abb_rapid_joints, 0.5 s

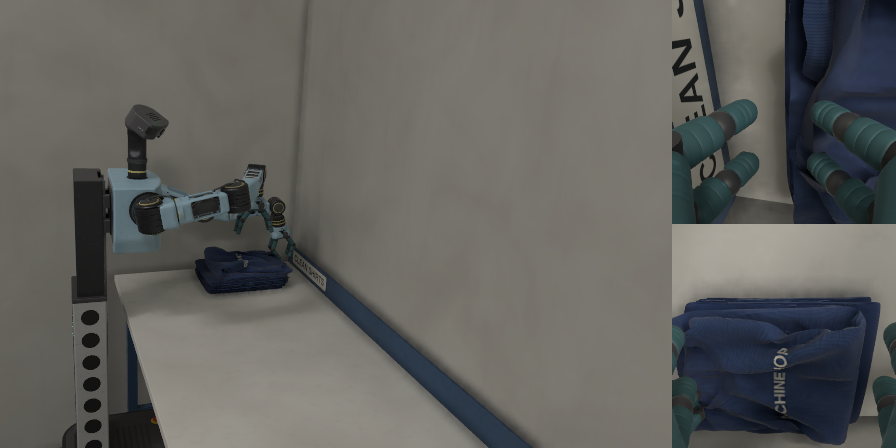R joints 101 1 -90 67 -80 94 65, 489 56 1076, 0 0 -100, -100 -3 0, 112, tips 18 -66 131, 19 66 131, -19 66 131, -19 -66 131. L joints 61 0 -3 36 2 -86 2, 675 227 904, 20 0 -98, -98 0 -20, 30, tips 18 23 131, 19 -23 131, -19 -24 131, -19 23 131. Torso joints 732. Base. Camera -146 -2070 1750, 40 87 -27, 91 -40 9
T_ROB_R: MoveAbsJ [101.0,1.0,-90.4,67.5,-79.9,93.8,64.8], vmax, fine, tool0;
T_ROB_R: g_MoveTo 111.7;
T_ROB_R: Set_thumb [18.1,-65.7,131.1];
T_ROB_R: Set_index [18.6,65.8,131.3];
T_ROB_R: Set_middle [-18.6,65.7,130.8];
T_ROB_R: Set_ring [-18.6,-65.6,131.4];
T_ROB_L: MoveAbsJ [61.0,0.0,-3.3,36.2,2.3,-85.6,2.2], vmax, fine, tool0;
T_ROB_L: g_MoveTo 29.9;
T_ROB_L: Set_thumb [18.3,22.9,130.9];
T_ROB_L: Set_index [18.6,-23.2,130.9];
T_ROB_L: Set_middle [-18.6,-23.7,130.9];
T_ROB_L: Set_ring [-18.6,23.1,131.0];
Set_torso [731.9];
Set_base [0.0,0.0,0.0];

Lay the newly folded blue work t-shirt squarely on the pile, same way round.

T_ROB_R: Set_thumb [18.1,-65.8,131.0];
T_ROB_L: MoveAbsJ [56.3,1.8,-2.6,50.4,2.9,-94.7,1.0], vmax, fine, tool0;
T_ROB_L: g_MoveTo 30.2;
T_ROB_L: Set_thumb [18.3,22.8,130.9];
T_ROB_L: Set_index [18.6,-23.5,131.0];
T_ROB_L: Set_ring [-18.6,23.3,131.1];
